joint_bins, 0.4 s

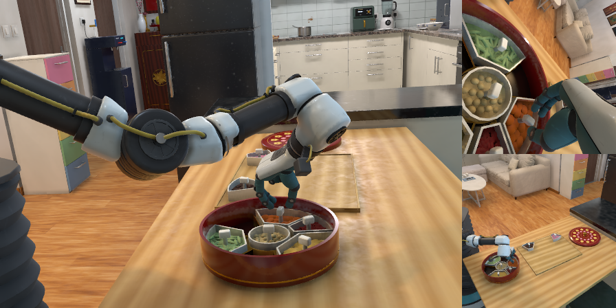R joints 45 32 54 67 -103 -119, 537 -398 841, 33 10 -94, -23 97 2, 22, tips 15 28 124, 24 65 125, 7 65 125, -10 42 57, -22 41 52. Torso joints 339. Base. Camera -219 -863 1215, 76 58 -28, 59 -80 -8

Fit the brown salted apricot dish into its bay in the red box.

107 118 186 115 161 223 68 128 128 128 128 127 129 128 128 128 128 128 130 129 127 131 128 128 128 128
